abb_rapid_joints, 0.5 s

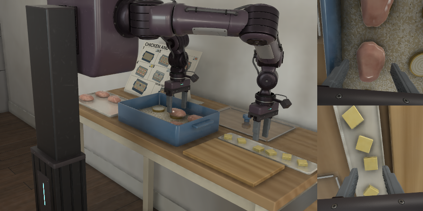R joints 93 63 -118 89 -64 2 31, 471 -394 62, 0 0 -100, -100 8 0, 44. L joints 98 5 -123 91 -57 8 -95, 445 -5 70, 0 -1 -100, -100 1 0, 76. Torso joints 852. Base. Camera -621 -1003 560, 66 68 -31, 73 -69 2
T_ROB_R: MoveAbsJ [93.0,62.7,-118.4,89.1,-64.1,1.6,31.1], vmax, fine, tool0;
T_ROB_R: g_MoveTo 44.2;
T_ROB_L: MoveAbsJ [98.3,5.0,-123.4,90.6,-56.7,7.6,-95.0], vmax, fine, tool0;
T_ROB_L: g_MoveTo 75.9;
Set_torso [852.0];
Set_base [0.0,0.0,0.0];

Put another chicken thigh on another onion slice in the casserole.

T_ROB_R: MoveAbsJ [93.0,62.6,-118.4,89.1,-64.1,1.6,31.1], vmax, fine, tool0;
T_ROB_L: MoveAbsJ [102.5,16.8,-117.3,101.8,-64.5,6.9,-72.6], vmax, fine, tool0;
Set_base [0.1,0.0,0.0];
